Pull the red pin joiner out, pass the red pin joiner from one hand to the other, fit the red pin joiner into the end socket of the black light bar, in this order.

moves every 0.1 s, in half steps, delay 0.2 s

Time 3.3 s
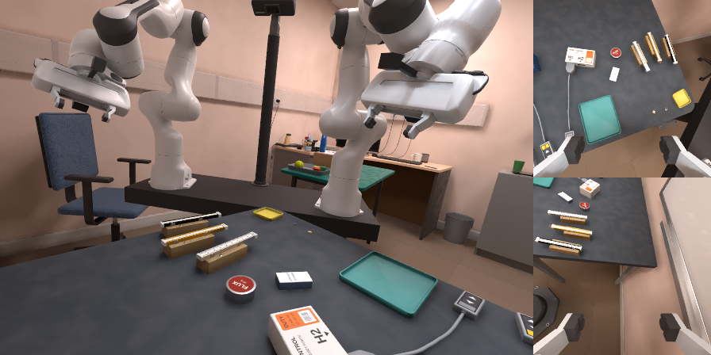C513 R396508413533569435429473435080e412418540 L561500377449585485456489589080e579417497

hold
R504500499499498499500 L493506504
R513502496499496496493 L483516508500498500492
R523504492500492492500 L466530513497496500500
R533504489500490489486 L451544521497494500485
R543506488501486486500 L440556526497492500500
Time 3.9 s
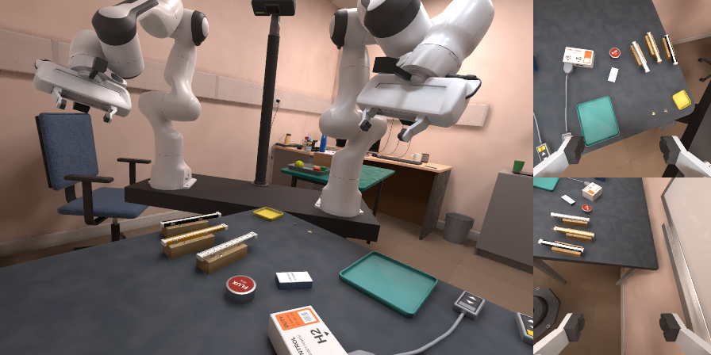C513 R399508412537567436430475433080e411418539 L557503378449584484455490589072e578417497

R553508484499484484478 L434560529496490498494
R556508481498482480500 L431564531496490498500
R557508482498480480493 L429564533496490501493
R557508482498482480500 L429564530496490501500
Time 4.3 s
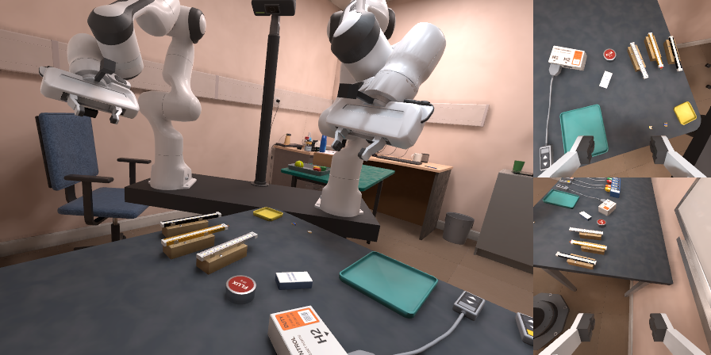C513 R408509409550563440435481426058e410417535 L545514383451584479450492586059e577417498

R560508483499482479500 L429564530496492498493
R557508482499480479500 L427564530496492498500
R557508482498480480497 L427564530497490500494
R556506484499482482500 L434560529497492500500
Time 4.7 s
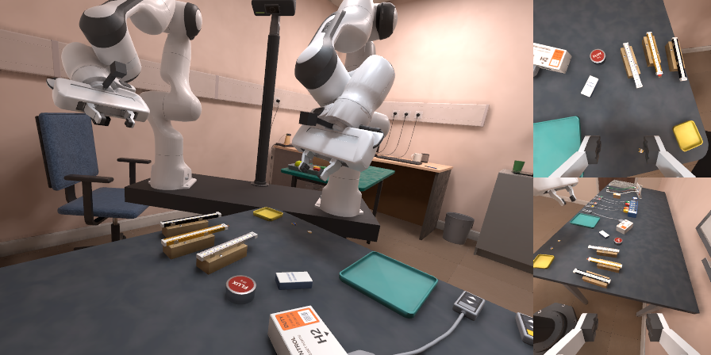C513 R421511405567554448444490418051e408417527 L529528390453584472444495582045e575417492

R550506486499484482500 L440554526497492500500
R544506486498486483500 L445552523497492500493
R542506486499486484500 L447550522499494501500
R540506487501486486500 L450548522500494500500e461526449
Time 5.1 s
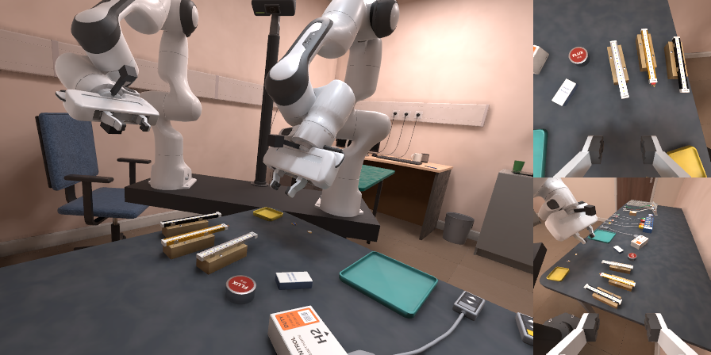C513 R433512402579543457454497411048e407417517 L515541396455583467438498578032e570420477

R539506489499488487497 L450550522500494500494e446526468
R537506490498488486500 L444552525499494501500e436528483
R536504489499488487496 L447550522499492501500e432526497
R527504491499492490500 L455538517499494501500e443522506
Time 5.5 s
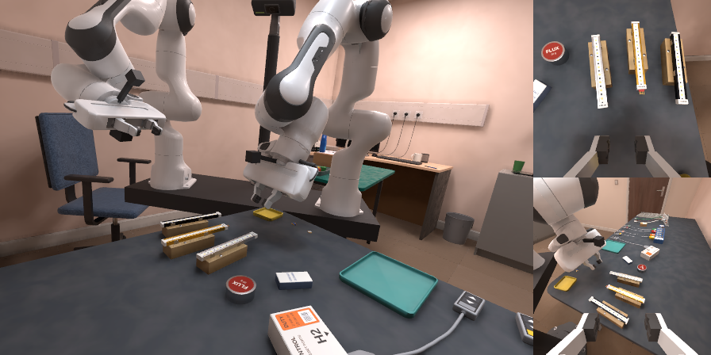C513 R442514399587535465463500407048e406418508 L504551401457583463434499575026e562425466

R519502496499494493500 L471522513e463514510
R510500499 L487508507e483506508
R501500499 L496502504500500500497e494502503
L501500501500500500497
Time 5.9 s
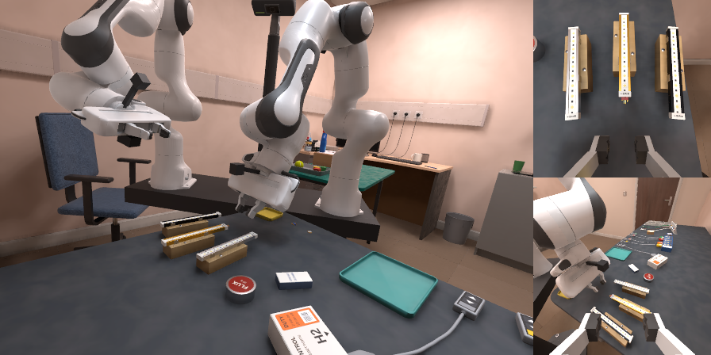C513 R447514398591528471469502405044e406420501 L496558404458582461432500573026e549430467

hold
L500500500500500500500
hold
hold
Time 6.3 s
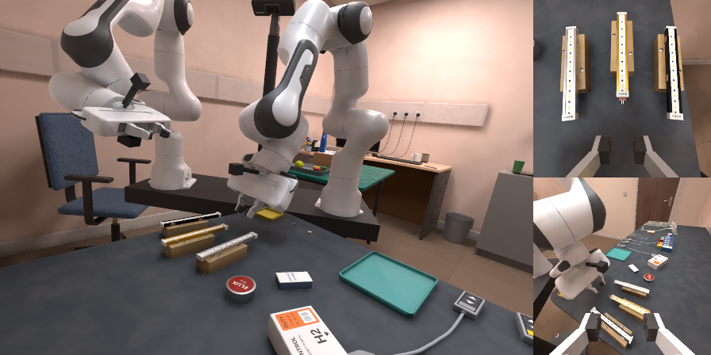C513 R447514398591528471469502405044e406420501 L496558404458582461432500573023e549430467

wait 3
L490512493
L482526484e468522494
L475534479500498500500e456528494
L473530479e458530495
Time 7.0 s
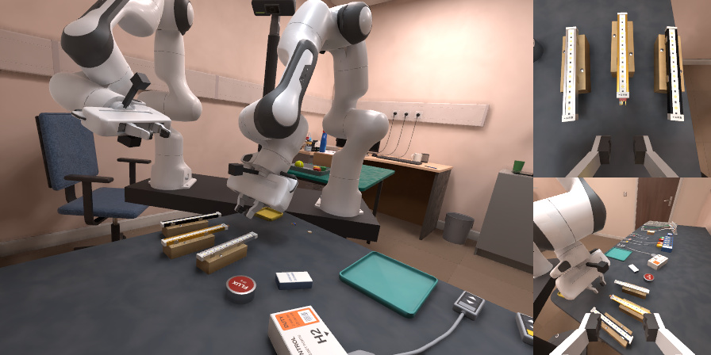C513 R447514398591528471469502405044e406420501 L495559404458582461432500573023e548431466

L478518479e470522497
L484506485e483512499
hold
R500500500 L497498497
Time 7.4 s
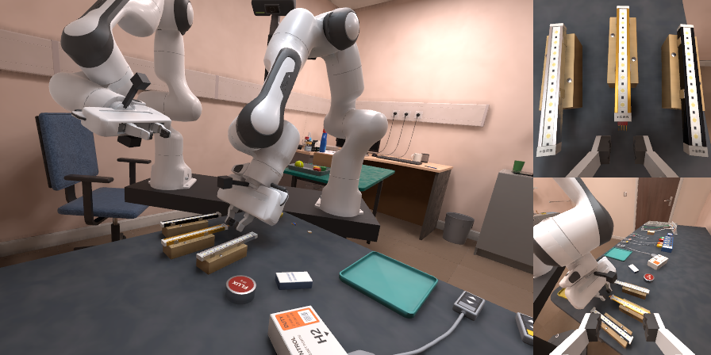C513 R447514398591528471469502405044e406420501 L490566399458582461431499572023e539437465

hold
hold
hold
hold
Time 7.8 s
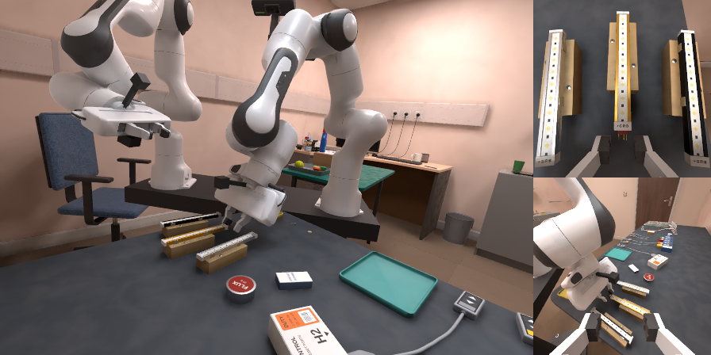C513 R447514398591528471469502405044e406420501 L489565398458582460431500572023e539437465

hold
hold
hold
L499500501
L499502501500500500477
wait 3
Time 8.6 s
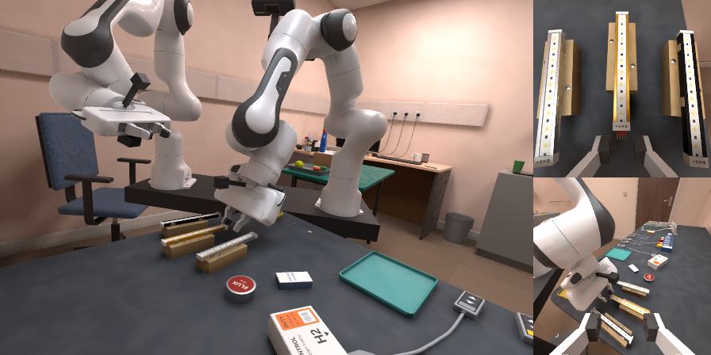C513 R447514398591528471469502405044e406420501 L489566398458582460431500572023e539437465

hold
hold
hold
L504500504e495498513
L507500507e494496517
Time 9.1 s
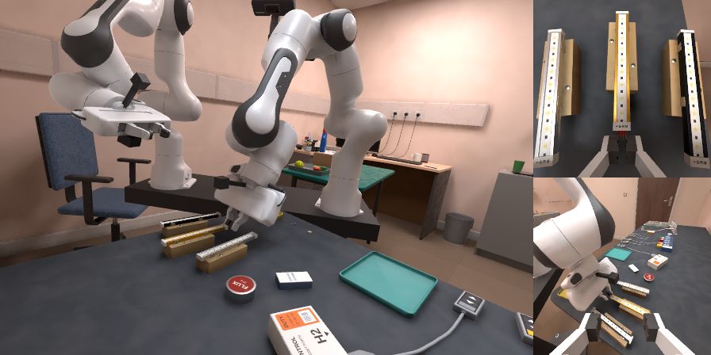C513 R447514398591528471469502405044e406420501 L489566398458582460431500572007e539437465

L514500512e498494518
L515500513
L508498509
hold
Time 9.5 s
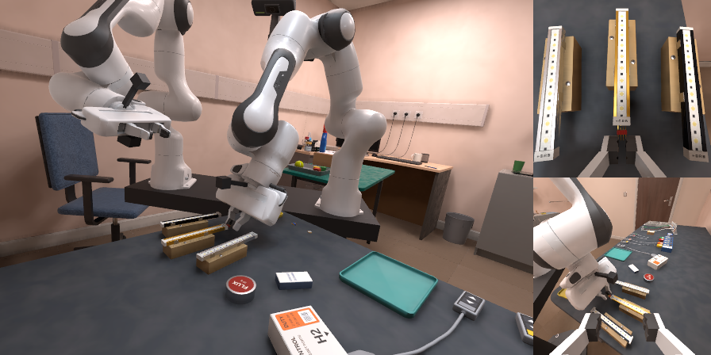C513 R447514398591528471469502405044e406420501 L491566400458582461431500572007e538436468

hold
hold
L508492509e502492514
L515482516499502501500e510482526
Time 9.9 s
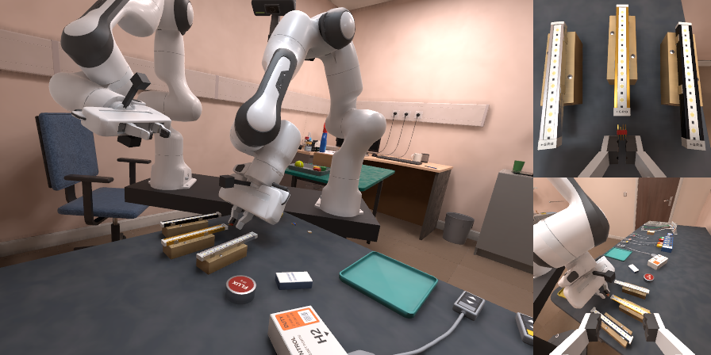C513 R447514398591528471469502405044e406420501 L491565401458582460431500572007e538436469

L509472513494504511500
L498466504489508518500
R506500500500498497500 L493460501488510525500
R510498502500494494500 L489456502486512529500
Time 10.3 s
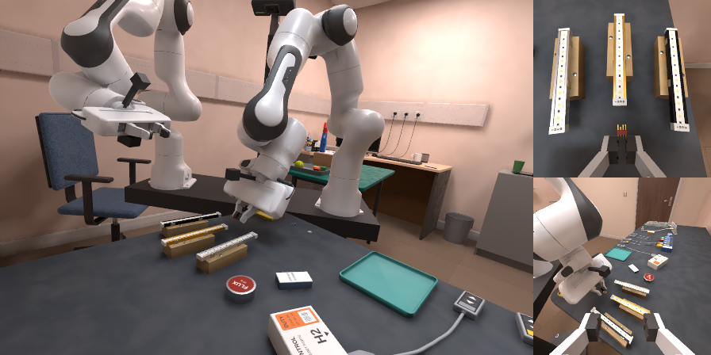C513 R447514398591528471469502405044e406420501 L493560403451577459434498575007e543431473

R517500503499490490500 L489456500486512529500
R522498504499488484500 L489456500486512529500
R528498504499484482500 L487456501486514529500
R531498504498482480500 L489454500485514531500
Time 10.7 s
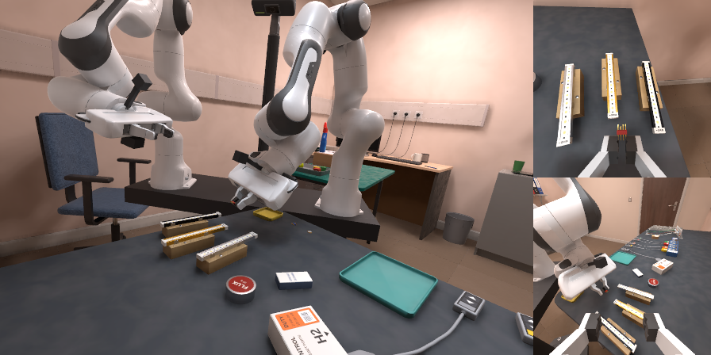C513 R451514398595521477476504403044e406421497 L490550403433560456442493581007e552426475

R532498506499480479500 L487454501485512531500
R532496506499480479500 L490456501485510531500
R532498506499480479500 L490456501485510531500
R532498506498480477500 L490454501485512531500
